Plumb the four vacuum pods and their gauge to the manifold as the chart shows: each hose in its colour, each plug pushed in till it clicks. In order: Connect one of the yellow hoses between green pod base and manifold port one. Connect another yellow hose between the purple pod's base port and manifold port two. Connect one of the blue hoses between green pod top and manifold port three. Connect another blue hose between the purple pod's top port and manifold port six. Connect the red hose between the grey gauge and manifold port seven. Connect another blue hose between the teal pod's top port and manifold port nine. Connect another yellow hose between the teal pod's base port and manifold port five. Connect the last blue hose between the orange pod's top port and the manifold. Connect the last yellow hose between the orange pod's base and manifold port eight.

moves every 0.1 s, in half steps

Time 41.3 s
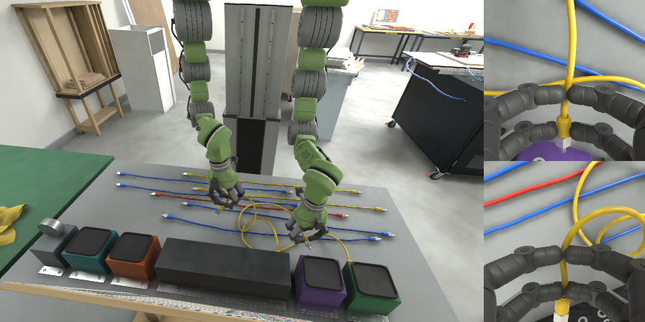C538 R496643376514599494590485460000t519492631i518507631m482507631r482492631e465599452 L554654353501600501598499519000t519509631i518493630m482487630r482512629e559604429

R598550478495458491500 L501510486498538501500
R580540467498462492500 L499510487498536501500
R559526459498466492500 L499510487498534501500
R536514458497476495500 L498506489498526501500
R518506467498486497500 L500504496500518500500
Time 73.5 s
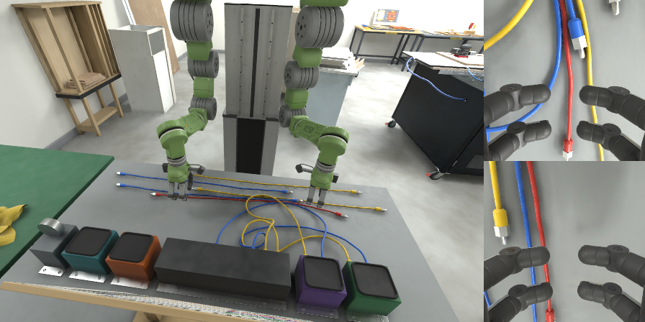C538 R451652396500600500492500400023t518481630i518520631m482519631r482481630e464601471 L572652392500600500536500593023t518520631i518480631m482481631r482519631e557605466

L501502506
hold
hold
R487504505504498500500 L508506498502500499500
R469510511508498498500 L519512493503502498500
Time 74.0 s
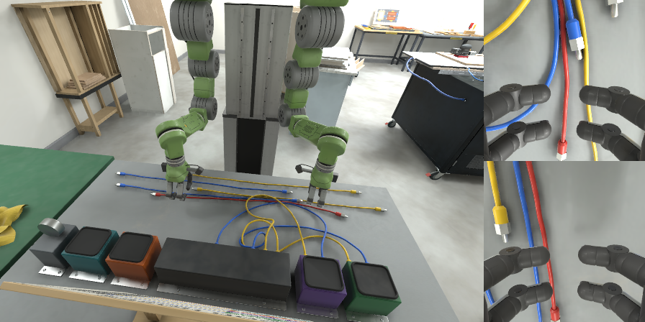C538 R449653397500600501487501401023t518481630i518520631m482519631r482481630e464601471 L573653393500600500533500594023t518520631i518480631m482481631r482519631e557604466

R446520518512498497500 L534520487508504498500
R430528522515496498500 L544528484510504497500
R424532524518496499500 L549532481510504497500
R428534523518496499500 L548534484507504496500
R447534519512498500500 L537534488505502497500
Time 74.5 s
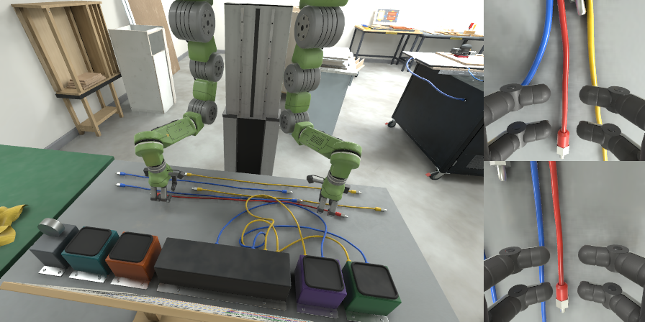C538 R432660402502599515490515402023t518481630i518520631m482519631r482481630e463601463 L584660389503600508536492593023t518520631i518480631m482481631r482519631e558606456

R468534516505498501500t500502500i500497500m500497500r500503500 L525534495t500497500i500503500m500503500r500497500
R485524511t500505500i500495500m500495500r500505500 L513524499t500495500i500505500m500505500r500495500
R495514507i500495500m500495500 L504512502i500505500m500505500r500495500
Rt500503500i500495500m500495500r500505500 L501504502t500496500i500505500m500505500r500495500
Rt500503500i500495500m500495500r500505500 L499502503t500497500i500505500m500505500r500495500
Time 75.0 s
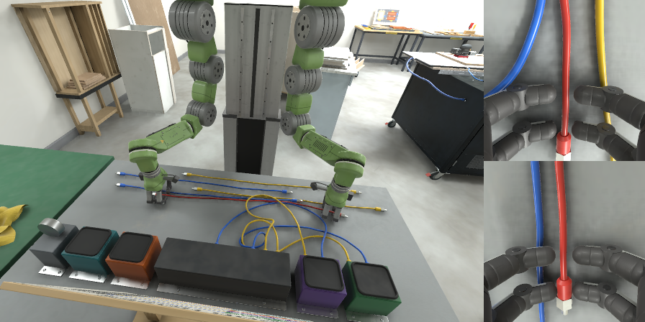C538 R427666404501599517491517402013t518486630i518514630m482514631r482486631e463602461 L588666388503600509536491593013t518514631i518486631m482486631r482514631e558606454

Rt500503500i500495500m500501500r500499500 Lt500497500i500505500m500505500r500495500
Rt500503500i500495500m500501500r500499500 L499500503t500497500i500505500m500505500r500494500
Rt500504500i500495500 Lt500496500i500505500m500505500r500494500
Rt500504500i500495500 Lt500496499i500505500m500505500r500494499
Rt500504500i500495500 Lt500495500i500506500m500506500r500498499
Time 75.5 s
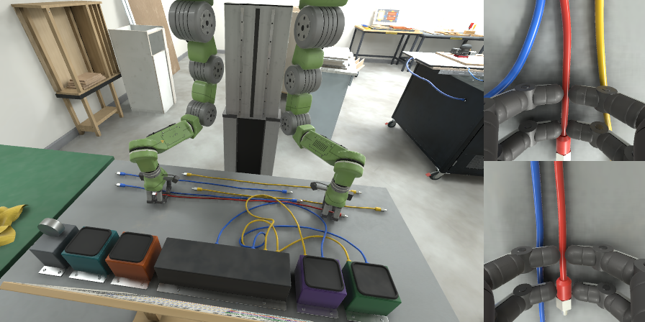C538 R427666404501599517491517402003t518490631i518509631m482514630r482485631e463602462 L588666388503600509536491593003t518510632i518491631m482491632r482509632e558606455

Rt500504500i500497500 Lt500494499i500506499m500502499
Rt500506496i500490494m500491496r500510495 Lt500496497i500506496m500506496r500493496
Rt500512490i500481486m500481489r500519488 Lt500490492i500516489m500516490r500482489
R501498502t500517487i500474479m500475483r500525483 L499498503t500484488i500524482m500523483r500475482
R503490501i500475480m500477484 L499490503t501482486i500526479m500526480r500473479
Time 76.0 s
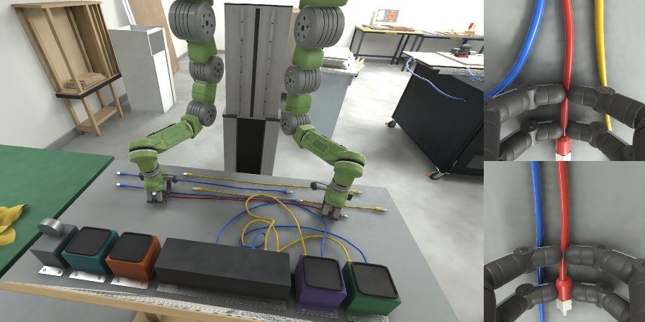C538 R428666404501598517491517402000t519492630i518508630m482512629r482487630e463602462 L588666388503600509536491593000t518509631i518493631m482492631r482508631e558607455

R505476501i500475481m500478485 L495476503t501484488i500523482m500524483r500476482
R510464501 L491464505t500488492i500518488m500519488r500482488
R510464501 L491464505t500492495i500513492m500514492r500487492
R509472499 L493474504t500491494i500514491m500515491r500485491
L495486503t500491494i500513491m500514492r500486491
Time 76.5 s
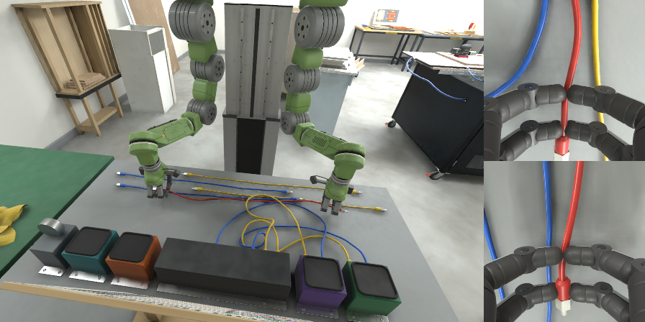C538 R429658404501599517491517402000t519492630i518507630m482511629r482487630e463601462 L586659389503600508536491593000t518509631i518493631m482492631r482508632e558606455

R503496501
hold
hold
hold
R489490497500494500500 L484488500500504500500
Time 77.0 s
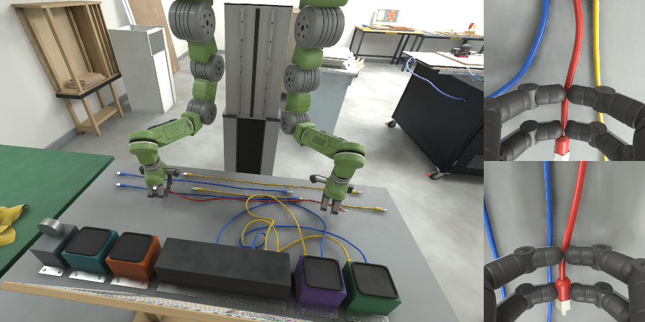C538 R430658404501598517491517402000t519492630i518507630m482511629r482487630e463601462 L585658389503600509536491593000t518509631i518493631m482491631r482508632e558606455

R476480491499486498500 L463474496502510499500
R459468482497476499500 L432458491502516499500
R446464476496468500500 L411448487502522499500
R445472474496466500500 L407448487502524499500t500489493i500516490m500516490r500484490
R450484478497466499500e481484472 L413456486502522499500t500488492i500518488m500519488r500481488e505496488
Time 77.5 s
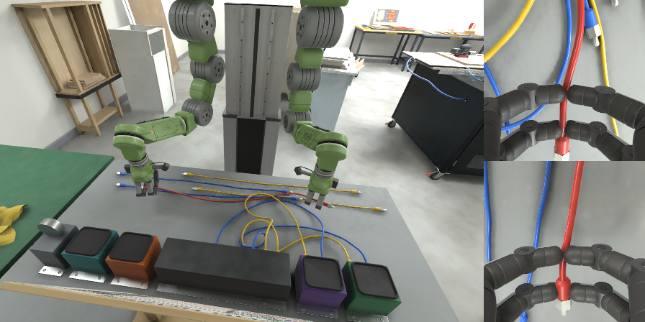C538 R419651399498599515513515402000t519492630i518507630m482511629r482487630e459599455 L568648386507599509550489586000t518509631i518493631m482491631r482508632e560605454

R453490479497464499500 L411466487503526501500t500486489i500521484m500522484r500478484
R449494476495460499500 L398476483503532501500t500484488i500523482m500524483r500476482
R445500474495456499500 L386488483504538500500t500486489i500521484m500522485r500478484
R443500473495454499500 L379496482503540501500t500484488i500523482m500524483r500477482
R443498473495454499500 L379498482502542499500t500483487i500525480m500526481r500475480
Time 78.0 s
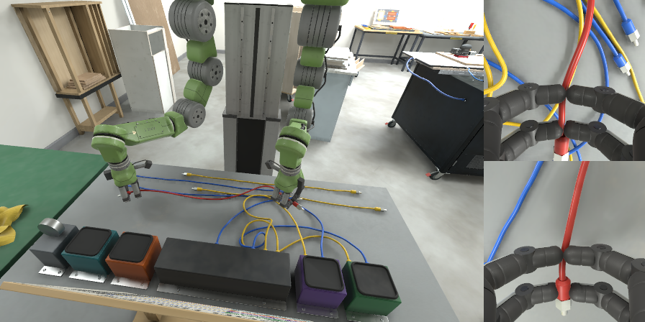C538 R407650392496599511545512411000t519492630i518507630m482511629r482487630e453596447 L544643381511599510570486570000t518509631i518493631m482491631r482507631e559600445

R443498473495456499500 L379498482502544499500
R441500474495456499500 L379502482502544499500
R444500475495454496500 L379508482502542499500
R444498475495454496500 L381516481502542499500
R444498475496456498500 L383522482500542500500
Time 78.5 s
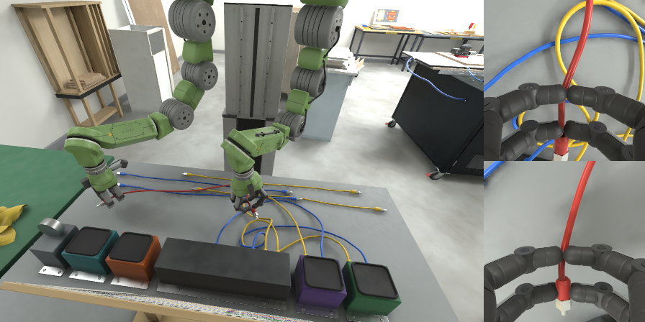C538 R390651384496600505580506440000t519492630i518507631m482511629r482487630e443593439 L509645375518598506592481535000t518509631i518494631m482492631r482507631e546598431

R447502473496456498500 L385526481500542500500
R455508471498456497500 L391528480500542500500
R463516468498458497500 L406532474500538500500
R472522468498462497500 L430536467498534501500
R478522471496468498500 L454534464499528503500
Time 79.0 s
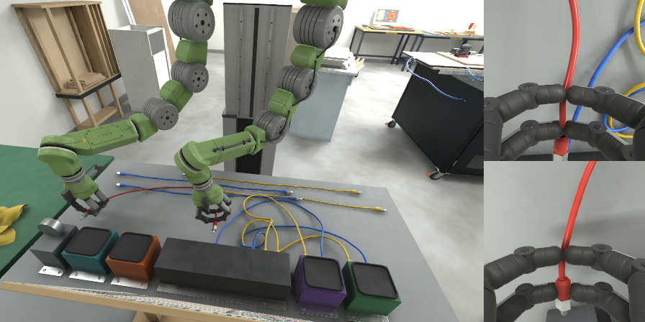C538 R379654376499600503596502471000t519492630i518507631m482511629r482487630e432588429 L485652369522598501598478503000t518508631i518493632m482492631r482507631e528593420

R488516479497476499500 L473526469499520503500
R493508488498484501500 L488516479498510504500
L498506492498504504500
Lt501484489i500524481m500524483r500476482
Lt501488492i500519486m500519488r500481487
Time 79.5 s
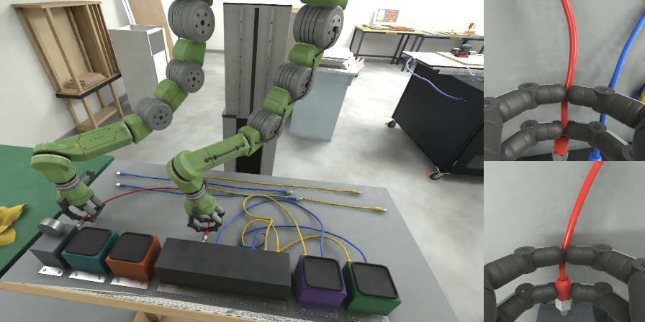C538 R376657372500600502599500487000t519492630i518508631m482511629r482487630e429586426 L479657364521598498597479491000t518508631i518493632m482492631r482507631e524590417

Lt500492495i500513491m500514492r500486492
hold
L502500499r500486491
R504498502 L504500500
L504498500
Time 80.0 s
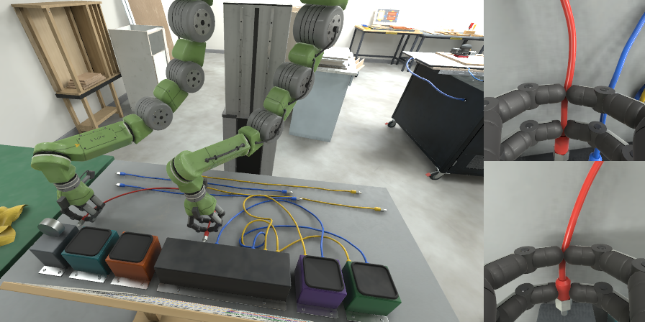C538 R376657372500600501599501487000t519492630i518508631m482511629r482487630e430586427 L479658364521598498597479491000t518509631i518493632m482491631r482508632e524590417

hold
hold
R503498501
hold
hold
hold
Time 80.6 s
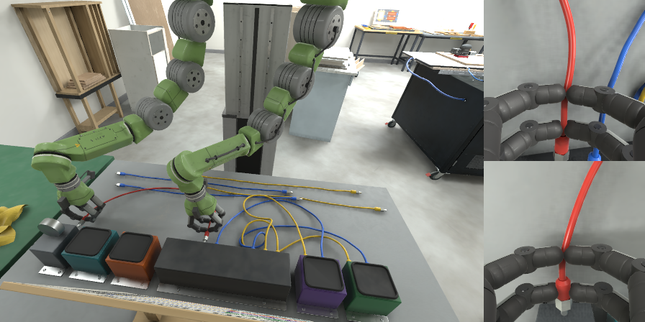C538 R376657372500600501599501487000t519492630i518508631m482511629r482487630e430586426 L479658363521598497597479491000t518509631i518493632m482491631r482508632e524590417

hold
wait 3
R501498497 L502498496
R500498488 L503498489
R500496479499500498500 L502498480
R499496475 L499496475
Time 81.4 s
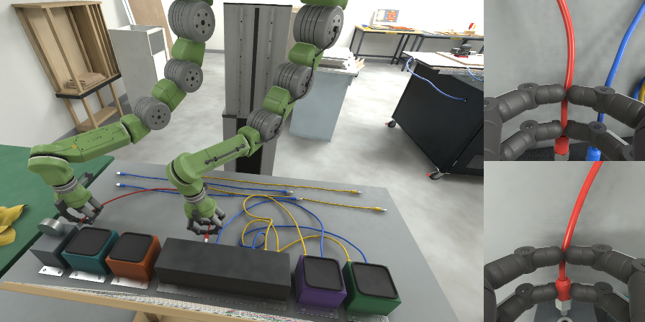C538 R375657369500600501599500487000t519492630i518508631m482511629r482487630e428585424 L480657360521598498597479491000t518509631i518493632m482491631r482508632e523589415

R499496478 L500498477
R498496480 L500498479497500499500
R500496484 L502498483
R500496484 L500496484
R499496482 L498496480t500490494i500516489m500517490r500484489
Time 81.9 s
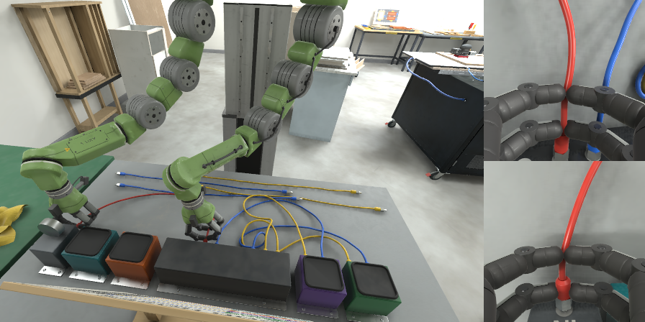C538 R375657364501600501599499487000t519492630i518508631m482511629r482487630e426582420 L479657356521598497597479492000t518509631i518493632m482491631r482508632e521586411

R500498479 L499498478t500488492i500518487m500519488r500481487
R497496479 L499496478t500487491i500520485m500521486r500479485
R498496480 L499496478t500485489i500523482m500523483r500477482
Lt500484488i500524480m500525481r500475480
R499496487 Lt500483488i500525479m500526481
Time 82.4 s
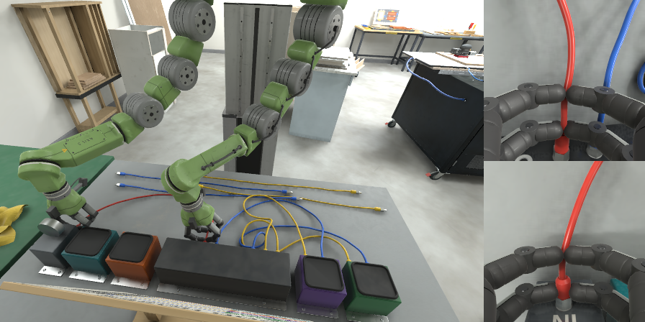C538 R375657363501600501599499487000t519492630i518508631m482511629r482487630e425580418 L479658354521598497597478491000t518508631i518493632m482492631r482507631e520584409

Lm500526481
Lr500475480
Rt500515489
R500496488t500509492i500483487m500484490r500518488 L499496487t501490492i500517486m500518488r500483487
R499496491t500498498i500498496m500497498r500505497 L500496488t501501497i500501495m500502496r500498495
R500498496t500490500i500510499m500506501r500495500 L500496493500500500500t500510500i500489499m500491500r500510499
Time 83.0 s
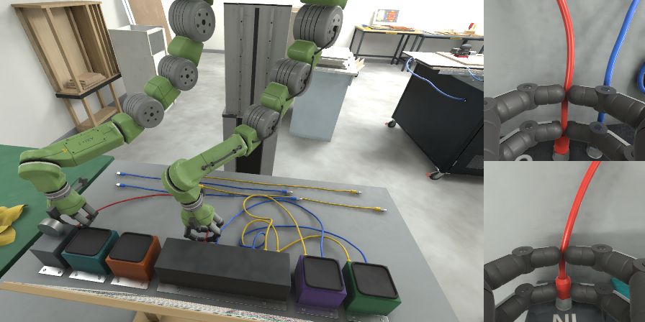C538 R375657363501600501599499487001t519491630i518508630m482511629r482487630e425580418 L479658354521598497597478491000t519509630i518493631m482491631r482508631e520584409

R502498499t500489501i500512500m500508502r500494500 L503496498t500511501i500487500m500489500r500512500
R503498505502500499500i500511501m500509502r500493501 L504496502t500510502i500488501m500488501r500512501
R503498510t500497501i500505501m500504501r500496501 L503498510t500503500i500495500m500492500r500505500
Rr500499500 L505496516i500499500m500497500
R503494510t500501500 L503490517i500501500m500501500r500500501
